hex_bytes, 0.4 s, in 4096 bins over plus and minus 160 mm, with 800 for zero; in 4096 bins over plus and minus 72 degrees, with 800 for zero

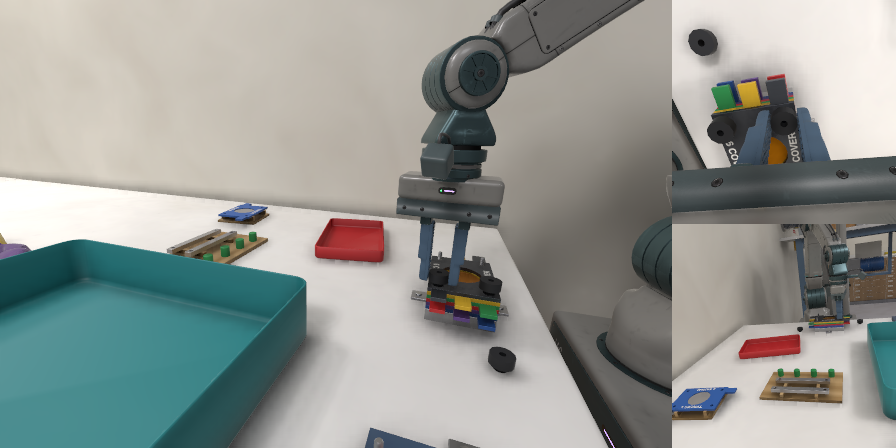R 134 167 372, 0 100 0, -92 0 40, 24. Base. Camera 231, 1 28 96, 100 -2 0

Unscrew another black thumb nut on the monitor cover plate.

8018007FC8068002F0D68800800800
